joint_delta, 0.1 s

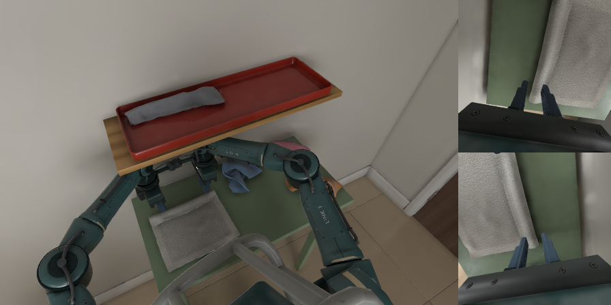R joints 103 16 -113 59 -63 80 -53, 579 -106 55, -6 9 -99, 100 1 -5, 28. L joints 99 10 -104 55 110 -83 -47, 575 52 55, -5 -9 -99, -100 -1 5, 28. Torso joints 250. Base. Camera 53 44 836, 60 -29 -75, -44 -90 -1

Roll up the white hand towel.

R485490500478496495489500 L486490500477493503488500 B500500500
